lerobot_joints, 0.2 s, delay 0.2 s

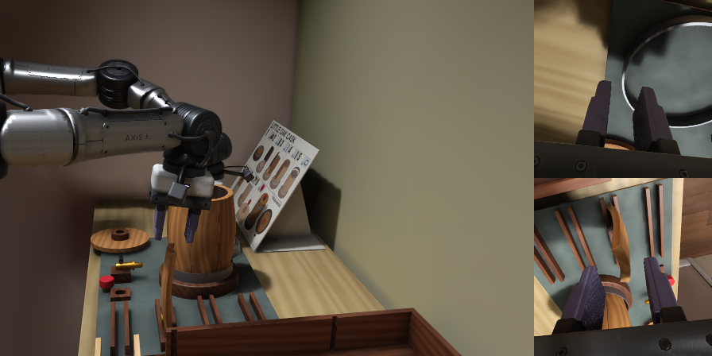R joints 94 60 -96 95 96 -94 123, 514 -387 214, -14 0 -99, -99 -1 14, 40. L joints 91 6 -118 59 101 -73 52, 635 60 86, 0 15 -99, 0 -99 -15, 25. Torso joints 508. Base. Camera 446 -1243 548, 24 93 -27, 97 -23 6
{"right_j1.pos": 94.1, "right_j2.pos": 60.3, "right_j3.pos": -95.9, "right_j4.pos": 94.7, "right_j5.pos": 96.3, "right_j6.pos": -94.3, "right_j7.pos": 123.5, "right_grip.pos": 42, "left_j1.pos": 91.0, "left_j2.pos": 5.9, "left_j3.pos": -118.4, "left_j4.pos": 59.0, "left_j5.pos": 100.7, "left_j6.pos": -73.0, "left_j7.pos": 51.5, "left_grip.pos": 26, "t1.pos": 508.3, "forward.pos": 0.0, "left.pos": 0.0, "turn_left.pos": 0.0}

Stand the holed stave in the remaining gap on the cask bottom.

{"right_j1.pos": 93.7, "right_j2.pos": 60.3, "right_j3.pos": -96.0, "right_j4.pos": 94.8, "right_j5.pos": 96.0, "right_j6.pos": -93.8, "right_j7.pos": 123.5, "right_grip.pos": 42, "left_j1.pos": 90.6, "left_j2.pos": 5.8, "left_j3.pos": -118.5, "left_j4.pos": 58.7, "left_j5.pos": 100.6, "left_j6.pos": -72.8, "left_j7.pos": 51.5, "left_grip.pos": 26, "t1.pos": 508.1, "forward.pos": 0.0, "left.pos": 0.0, "turn_left.pos": 0.0}
